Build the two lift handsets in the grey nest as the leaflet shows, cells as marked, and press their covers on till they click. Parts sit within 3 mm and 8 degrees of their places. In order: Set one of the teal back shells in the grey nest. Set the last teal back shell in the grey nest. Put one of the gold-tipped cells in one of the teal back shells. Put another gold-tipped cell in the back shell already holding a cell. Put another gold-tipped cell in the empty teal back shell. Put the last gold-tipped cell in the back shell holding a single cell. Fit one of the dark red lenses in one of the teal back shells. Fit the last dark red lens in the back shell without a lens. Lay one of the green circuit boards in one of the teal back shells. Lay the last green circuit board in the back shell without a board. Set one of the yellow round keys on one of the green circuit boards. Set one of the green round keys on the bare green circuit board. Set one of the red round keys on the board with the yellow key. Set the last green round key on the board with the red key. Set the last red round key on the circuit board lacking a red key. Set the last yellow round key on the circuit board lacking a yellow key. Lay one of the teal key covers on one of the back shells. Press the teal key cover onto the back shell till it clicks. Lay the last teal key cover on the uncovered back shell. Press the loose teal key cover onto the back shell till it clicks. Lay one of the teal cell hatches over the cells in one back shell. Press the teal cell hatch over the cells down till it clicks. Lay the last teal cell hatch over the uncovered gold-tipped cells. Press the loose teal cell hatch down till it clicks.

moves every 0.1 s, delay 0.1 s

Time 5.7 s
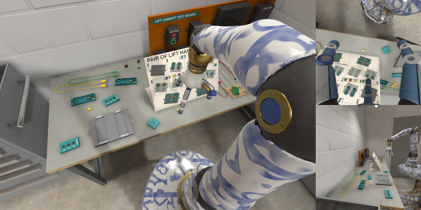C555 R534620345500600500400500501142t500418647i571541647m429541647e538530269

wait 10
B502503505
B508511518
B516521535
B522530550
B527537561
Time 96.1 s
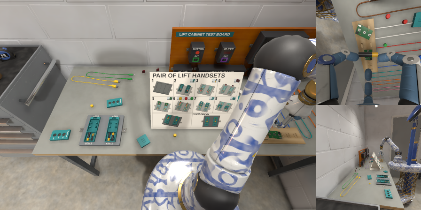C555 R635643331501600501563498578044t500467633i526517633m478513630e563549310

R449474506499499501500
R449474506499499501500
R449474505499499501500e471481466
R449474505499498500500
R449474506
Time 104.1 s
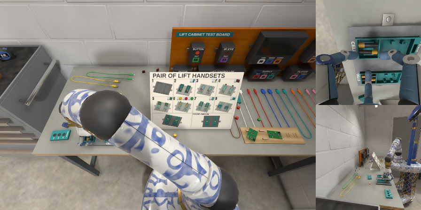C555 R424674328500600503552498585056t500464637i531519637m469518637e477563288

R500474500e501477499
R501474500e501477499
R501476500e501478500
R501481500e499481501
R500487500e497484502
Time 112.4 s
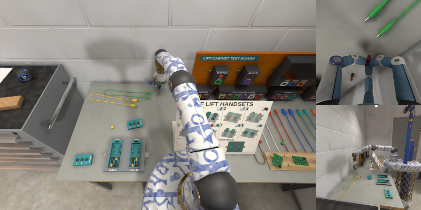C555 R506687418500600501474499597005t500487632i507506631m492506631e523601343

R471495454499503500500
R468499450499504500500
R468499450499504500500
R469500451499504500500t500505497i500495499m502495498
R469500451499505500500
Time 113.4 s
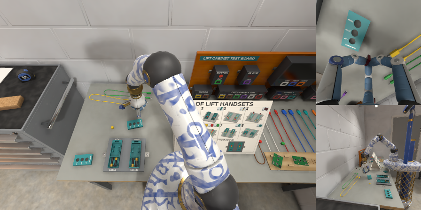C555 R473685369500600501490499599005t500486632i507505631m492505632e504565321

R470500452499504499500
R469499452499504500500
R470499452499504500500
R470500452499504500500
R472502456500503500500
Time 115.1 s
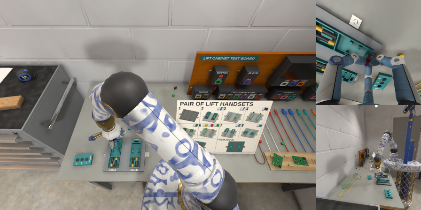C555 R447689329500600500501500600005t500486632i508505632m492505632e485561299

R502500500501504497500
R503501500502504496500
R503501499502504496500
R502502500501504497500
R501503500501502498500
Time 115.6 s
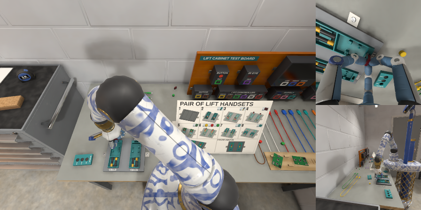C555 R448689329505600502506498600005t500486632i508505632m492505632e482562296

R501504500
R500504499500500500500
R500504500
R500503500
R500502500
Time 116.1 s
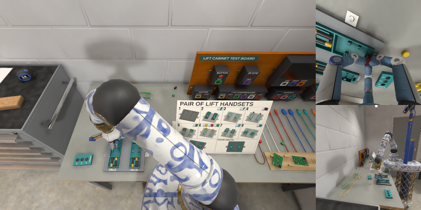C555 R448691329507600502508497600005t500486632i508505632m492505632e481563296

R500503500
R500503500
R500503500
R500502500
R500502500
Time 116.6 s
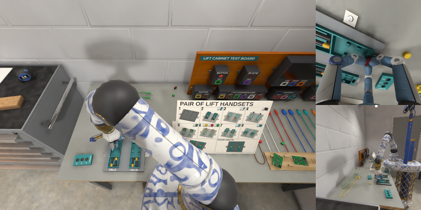C555 R448693329506600502508497600006t500486632i508505632m492505632e480564296

R500500500
hold
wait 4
Rt500505497i500497499m501496498
Rt500502499i500498500m501498500
R501499500t500499500i501500500m499500500
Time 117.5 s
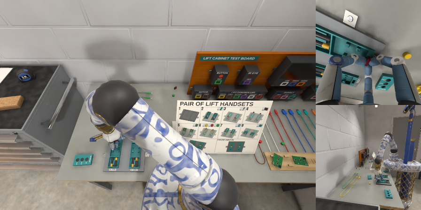C555 R448693329506600502508497600006t500486632i508505632m491505632e480564296

Ri501501500m499501500
Rt500498500i502501500m498501500
Rt500498500i503501500m498501500
Rt500497500i503501500m497501500
Rt500498500i504502500m496502500
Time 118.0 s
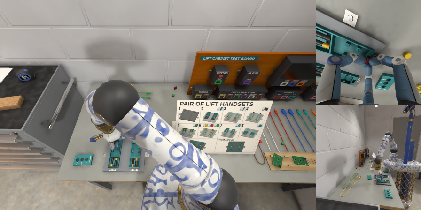C555 R448693329506600502508497600011t500483632i510506632m489506632e480564296

Rt500499500
Rt500501500i503501501
Ri502501501
hold
R500499500
R500494500
R501488501t500499500i501501500m499501500
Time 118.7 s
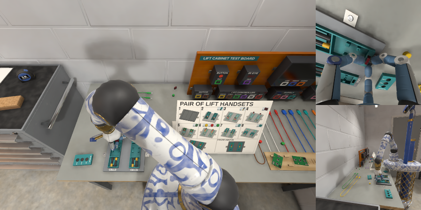C555 R448693329506600502508497600017t500483632i514508632m486508632e480564296

R508485509
R518486521501499499500m499501500
R528491532502499499500
R533496538502498499500
R535499541503498499500
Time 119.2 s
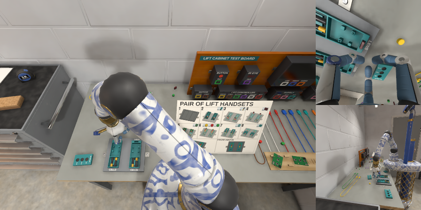C555 R455686337507600504507496600019t500482632i515509632m485509632e485560298

R535500541503497499500
R536500541504497498500
R536500541504497498500
R535500541504497498500
R535500541504497498500
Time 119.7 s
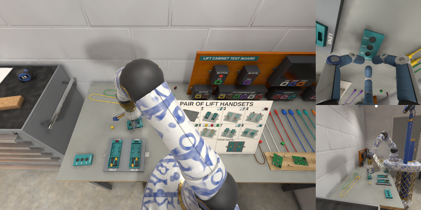C555 R475686359509599510502490599019t500482632i515509632m485509632e494560309

R536500541505497498500
R536500541505497498500
R535500541505497498500
R535500541505497498500
R535500541504496498500
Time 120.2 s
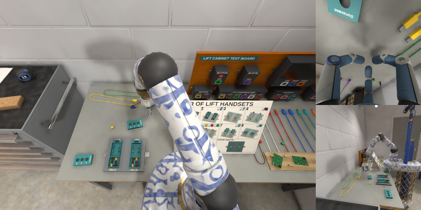C555 R494686381512598517496483598019t500482632i515509632m485509632e502564319

R535500541504496498500
R535500541505497498500
R535500541505497498500
R536500540504497498500
R536500541504498498500
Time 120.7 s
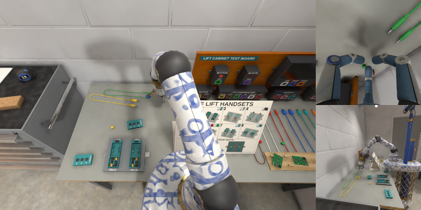C555 R513686403515596525489476597019t500482632i515509632m485509632e513570329

R535500541504498498500
R534500539503498499500
R530501534503498499500
R526503529
R516507518
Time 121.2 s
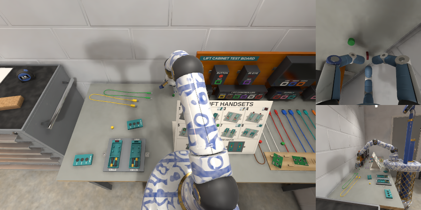C555 R531687423516594530484472595019t500482632i515509632m485509632e525581338

R507509508
R502506502
R500502501
hold
hold
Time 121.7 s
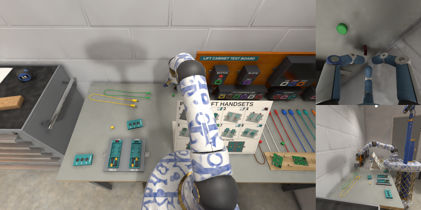C555 R536690428517594531484472594019t500482632i515509632m485509632e528587341

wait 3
R500502498
R500504496
R500508496500501500500
R500511496499501501500
R500511497
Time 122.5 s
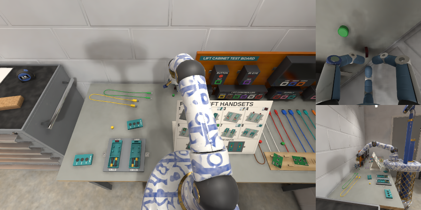C555 R536691427517594531484471595019t500482632i515509632m485509632e527587341

R501507499
R500503500
hold
R500500500
Rt500505500i496497500m504497500
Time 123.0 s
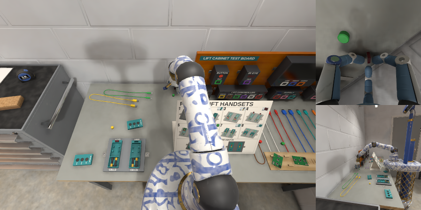C555 R536695426516594530485472595019t500482632i515509632m485509632e528589341

hold
Rt500505500i496497500m504497500
Rt500504500i496497500m504498500
Rt500504500i496498500m504498500
Rt500499500i500500499m504498500
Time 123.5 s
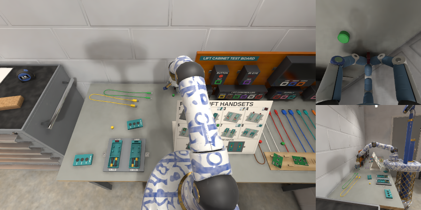C555 R536695426516594530485472595007t500488633i510506633m490506633e528589341

Ri500500499m504497500
Rm504497500
Rt500502499i498499499m501500499
Rt500504498i496497497m502499497
R500496500t500503499i497498498m501500498
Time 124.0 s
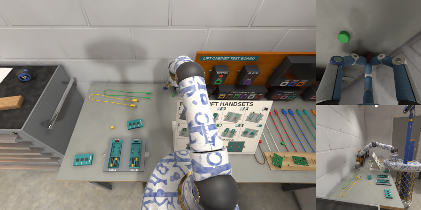C555 R536695426516594530485472595004t500488632i510506632m494503632e528589341

R499490499m501499499
R494487491t500503499i497497498m501499499
R486491478t500503498
R478494468i496497497m502499499
R474497463i496496497
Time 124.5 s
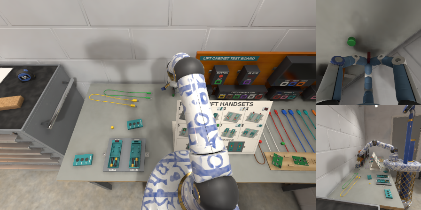C555 R532691421516594531485472595003t500488633i510507632m494503631e526582339

R476500463t500503498
R478503465i496496497
R484507475t500504497i495495496m502499498
R492510488
R498511497
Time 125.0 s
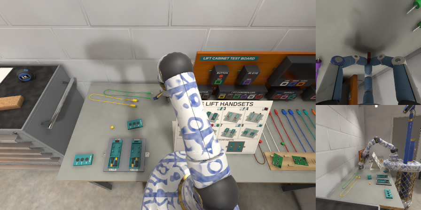C555 R521692405516594531485471595003t500489632i509507632m495503631e514573331

R500507500m502499499
R500503500
hold
hold
R500500500
hold
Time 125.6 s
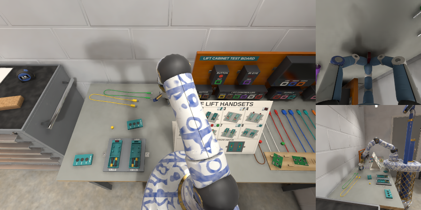C555 R521695404516594530485472595003t500489632i509507632m495503631e513575332

hold
Rt500502499i497497498m501500500
Rt500500501i499500500m501500500
Rt500499500i501500500m499500500
Rt500498500i502501500m498501500
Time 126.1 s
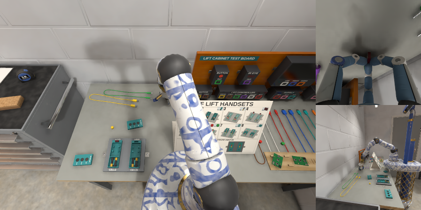C555 R521695404516594530485472595003t500488632i509507632m495503631e513575332

Rt500497500i503501500m497501500
Rt500497500i503502500m497502500
R500499500t500495500i504502500m492505501
R500498500t500497500
R500497500t500498500
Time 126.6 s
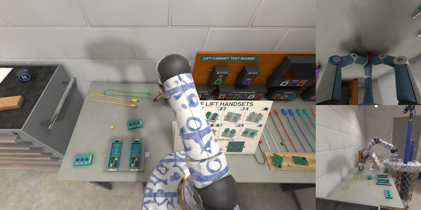C555 R521695404516594530485472595012t500484633i513509633m490505632e513575332

R500495500i502500500
R500490500
R500487500
R500487500
R500488500499499500500t500498500i502501500m498501500
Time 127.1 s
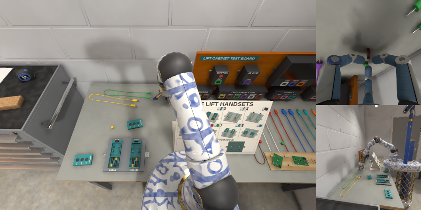C555 R521691404516594531485472595019t500482633i516509633m485509632e514572331

R499489500495494500500
R498491500490488500500m498501500
R497494501487483501500
R497496501486480503500
R497498500486479504500
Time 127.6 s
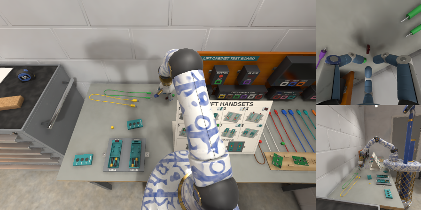C555 R520686404512597521470484594023t500480633i517510633m483510633e522570332

R498500500487480505500
R498504501490483505500
R498507501492487504500
R498508500495493502500
R499509499498497501500
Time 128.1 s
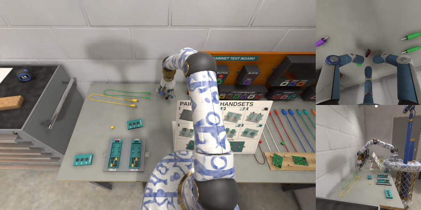C555 R518688403501600502442499581023t500480633i518510633m483510633e533578338

R500506499
hold
hold
hold
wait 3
R500503500500501500500
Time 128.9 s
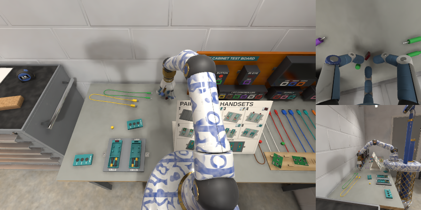C555 R518690403500600500440500580023t500480633i518510633m483510633e534581339

R500506501500502500500
R500510501500504500500
R500512501500505500500
R499511500501504500500
R499507500501503500500
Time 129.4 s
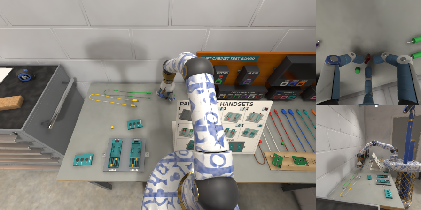C555 R518695404500600500444500583023t500480633i518510633m483510633e533583340

R500503500
R500501500
hold
Rt500503500i498498500m502499500
Rt500506500i496497500m504498500
hold
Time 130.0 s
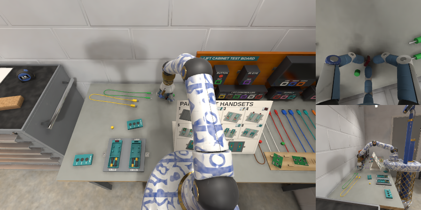C555 R518696404500600500446500584023t500481633i517510633m483510633e533584340

Rt500504500i495498500m504498500
Rt500504500i495498500m504497500
Rt500504500i495498500m504497500
Rt500500499i499499499m501499499
Rt500502498i498498497m503498497
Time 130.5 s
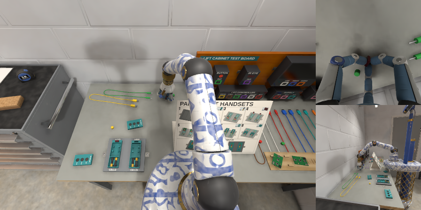C555 R518696404500600500446500584010t500487633i511507633m488507633e533584340

Rt500504496i496496495m506497495
hold
R500499500t500505497i496497498m505496497
R500493500i498497499
R499485498m502496498
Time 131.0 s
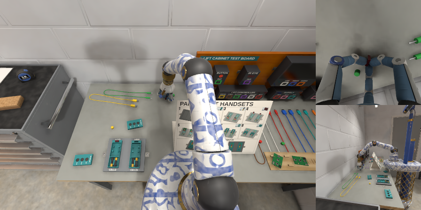C555 R518696403500600500446500584007t500487632i508506630m491507631e533584340

R495477490500501500500i499496499
R489474479499503500500
R480481466499506500500
R474491456499508500500
R471498451499510500500i500496499m502495498
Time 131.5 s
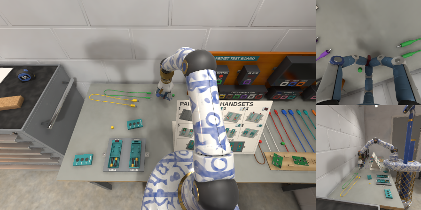C555 R513686395500600500450499586006t500487632i508506631m491507631e530572335

R472499450499511500500
R472500450499512500500
R471500450499513500500
R471500450499514499500
R472499450499514499500
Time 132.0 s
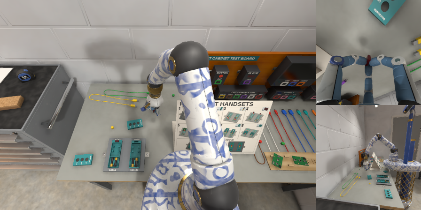C555 R497686369500600501469499595006t500487632i508506631m491506632e519560323

R472499450499513500500
R472500450499512500500
R472500451499511500500t500505496i501495499
R473501452499510500500
R477503458500507500500
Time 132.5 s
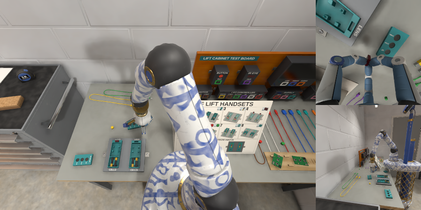C555 R482686343500600500492500600006t500487632i508506631m491506632e505553309

R482506467500505500500
R489509481
R495510492499501500500
R499507498t500506496m501495497
hold
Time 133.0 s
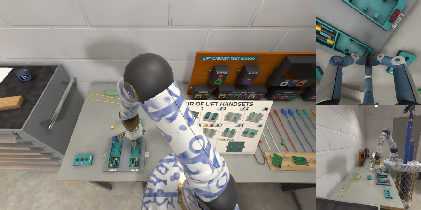C555 R473689329500600500501500600007t500487632i509505631m491506632e497553303

hold
hold
hold
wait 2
R500500500500501501500
R501500500500504502500
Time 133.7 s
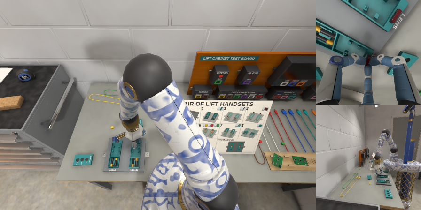C555 R473690329500600500501500600007t500487632i509505631m490505631e496554303

R502500500499506503500
R503500499499506503500m501496499
R502501499499506503500
R502501499499506503500
R502501500499504502500
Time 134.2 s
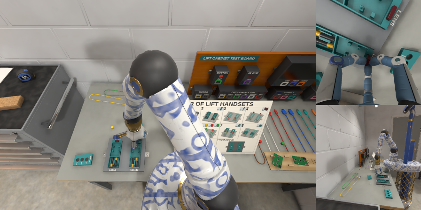C555 R474690328495600499511502599007t500487632i509505631m490505632e499553305

R501502500500502501500
R500503500
R500503500
R500502500
R500502500
